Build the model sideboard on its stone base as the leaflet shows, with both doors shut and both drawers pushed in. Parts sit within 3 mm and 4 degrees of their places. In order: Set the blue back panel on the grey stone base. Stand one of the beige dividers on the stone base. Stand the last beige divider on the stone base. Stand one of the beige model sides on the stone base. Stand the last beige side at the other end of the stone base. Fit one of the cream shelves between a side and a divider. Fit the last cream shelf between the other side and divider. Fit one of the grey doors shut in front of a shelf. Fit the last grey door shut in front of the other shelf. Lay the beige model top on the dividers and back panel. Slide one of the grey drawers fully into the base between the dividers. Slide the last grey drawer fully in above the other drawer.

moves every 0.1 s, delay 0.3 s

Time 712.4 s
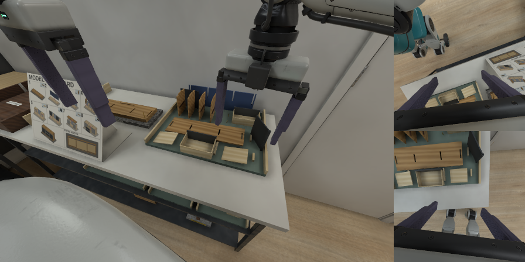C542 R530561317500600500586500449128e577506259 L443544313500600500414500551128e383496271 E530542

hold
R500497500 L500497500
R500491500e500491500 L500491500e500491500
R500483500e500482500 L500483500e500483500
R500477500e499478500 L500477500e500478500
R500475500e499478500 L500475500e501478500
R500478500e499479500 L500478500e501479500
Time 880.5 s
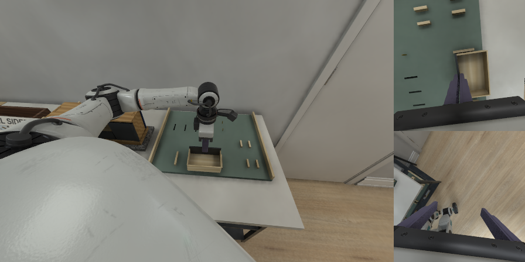C545 R614563212500600500537500407128e606528144 L509621345501600501492501400004e434559339 E543545

L497444500e504468507
L492447502499498501500e498463505
L481460505500487501500e487469500
L469474508501475502500
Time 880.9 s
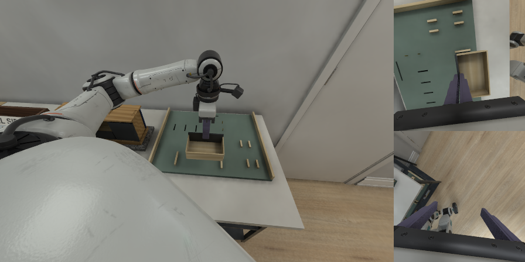C545 R614563212500600500537500407128e606528144 L509597345500600501492501400004e436549342 E543545

L457486510502467502500
L448493512503461502500
L444496513502459503500
L443497513502460503500
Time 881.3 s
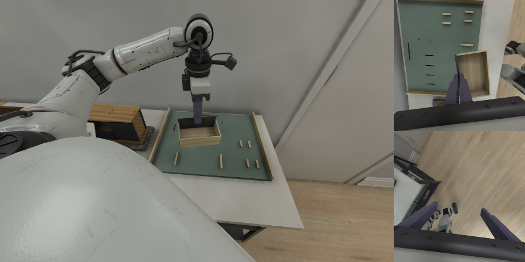C545 R614564212500600500537500407128e606528144 L496584348498600503525503403004e426540340 E543545

L443497511503460503500
L443496509503459503500
L444496507502459503500
L444497505502460503500
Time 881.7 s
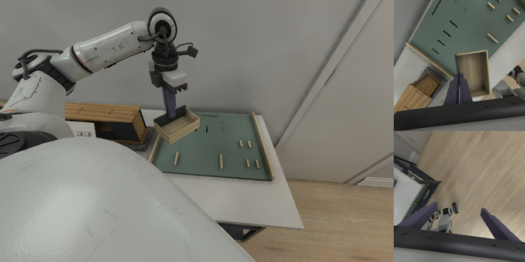C545 R614564212500600500537500407128e606528144 L470583354492600504577508437004e407537329 E543545

L443496502501460503500
L443496500500460503500
L444497497498460504500
L444497494497459504500e483483471
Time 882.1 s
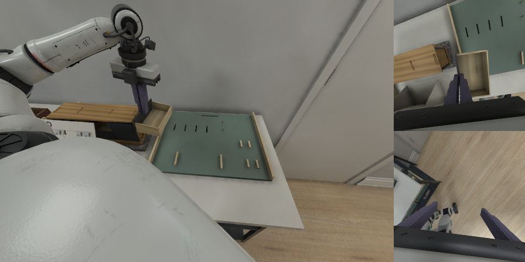C545 R614564212500600500537500407128e606528144 L445581356487599500599513496004e393534316 E543545

L445496491498459503500e484470465
L445495489498460503500e490459465
L445495489498460503500e497455468
L446496490498461504500e502461475
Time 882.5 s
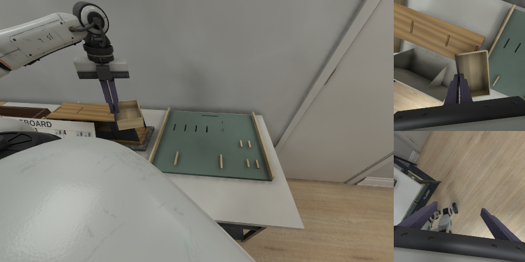C545 R614564212500600500537500407128e606528144 L420580353487598487582518555004e385525302 E543545

L450496490498463504500
L455496491498466503500
L465497493499474502500
L477499495499483502500
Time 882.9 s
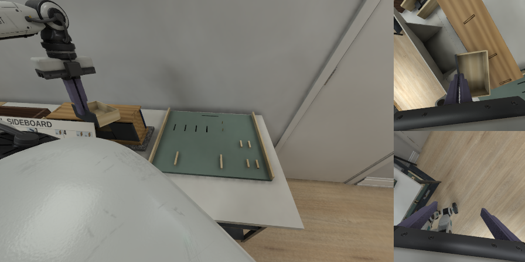C545 R614564212500600500537500407128e606528144 L396578349493597477535524591004e384510291 E543545

L489499498
L497500500500498501500
L500500500
hold
